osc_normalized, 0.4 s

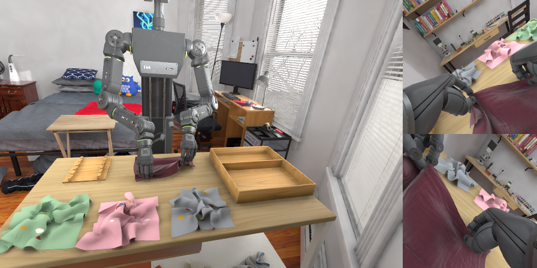R 531 -63 11, 1 3 -100, 100 0 1, 0, tips 14 37 101, 17 49 104, 3 50 104, -11 47 102, -23 49 92. L 528 76 69, 13 -17 -98, -99 1 -14, 0, tips 17 -44 100, 19 -52 106, 4 -31 101, -10 -39 102, -23 -40 92. Base. Camera 1273 -71 499, -89 26 -37, 25 96 8

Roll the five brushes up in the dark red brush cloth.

[0.000, 0.000, 0.000, 0.000, 0.000, 0.000, 0.84, 0.001, -0.022, 0.008, 0.000, 0.013, 0.011, 0.000, 0.006, 0.006, 0.000, -0.012, 0.000, 0.000, -0.012, 0.000, 0.000, 0.000, 0.000, 0.000, 0.000, 0.000, 1.00, 0.000, 0.000, 0.000, 0.000, 0.000, 0.000, 0.000, 0.000, 0.000, 0.000, 0.000, 0.000, 0.000, 0.000, 0.000, 0.000, 0.000, 0.000]
